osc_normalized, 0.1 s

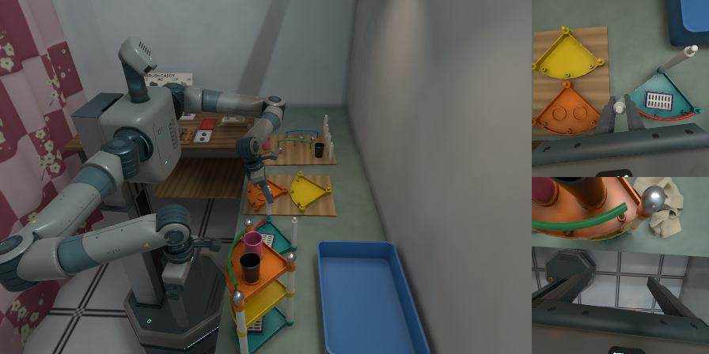R 384 -580 256, 0 0 -100, 0 -100 0, 128. L 515 -11 137, 30 6 -95, 18 -98 -1, 21. Base. Camera 668 -1091 1031, -12 80 -59, 99 14 -2

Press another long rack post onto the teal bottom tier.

[0.000, 0.000, 0.000, 0.000, 0.000, 0.000, -1.00, -0.002, 0.001, -0.033, 0.000, 0.000, 0.000, 1.00, 0.000, 0.000, 0.000]
